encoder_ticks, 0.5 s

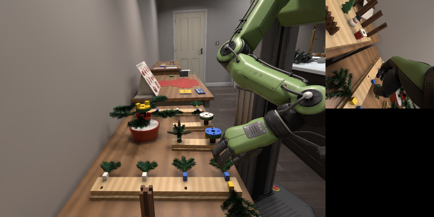R joints -7 39 82 -110 89, 227 -526 879, -49 2 -87, -25 -96 11, 26, tips 14 26 124, 23 68 125, 6 68 125, -10 40 66. Torso joints 850. Base. Camera 537 -828 1170, -88 35 -32, 38 92 -5
1970,2493,2986,796,3057,26,14,26,124,23,68,125,6,68,125,-10,40,66,850,0,0,2048

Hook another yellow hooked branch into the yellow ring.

1993,2407,2843,888,3151,26,15,27,124,23,68,125,6,68,125,-10,40,66,850,0,0,2048
